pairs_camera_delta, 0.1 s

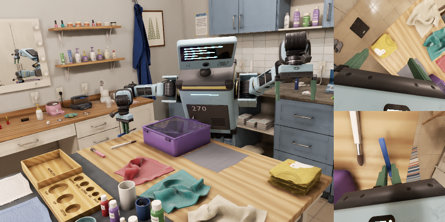R -263 133 1688, 7 96 28, -80 -11 58, 12. L 483 -52 988, 1 100 3, -97 0 26, 110. Base. Camera 619, -7 -96 -27

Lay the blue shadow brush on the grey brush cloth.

R: position x=+2 y=-44 z=-19 rotation rx=+0.3 ry=+4.3 rz=+1.2 grip=-3 | L: position x=+0 y=+0 z=+0 | base forward=+0 left=+0 turn_left=+0.0
